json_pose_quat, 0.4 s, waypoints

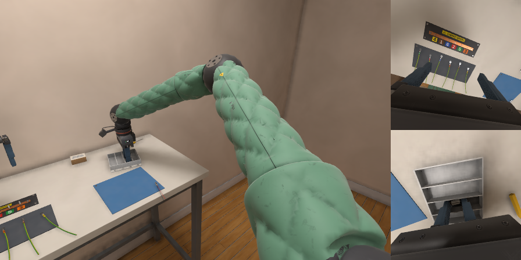R 925 -512 15, 0 0 -100, 95 -31 0, 27. L 900 -68 179, 0 0 -100, 0 -100 0, 110. Camera 127 -74 526, 60 -69 -40, -75 -66 1
{"right": {"position": [0.925, -0.512, 0.015], "rotation": [0.000, -0.809, -0.588, 0.002], "gripper": 0.027}, "left": {"position": [0.900, -0.068, 0.179], "rotation": [0.001, -1.000, 0.000, 0.001], "gripper": 0.110}}

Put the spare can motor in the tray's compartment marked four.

{"right": {"position": [0.921, -0.522, 0.045], "rotation": [0.001, -0.814, -0.581, 0.002], "gripper": 0.022}, "left": {"position": [0.899, -0.068, 0.179], "rotation": [0.001, -1.000, 0.000, 0.000]}}
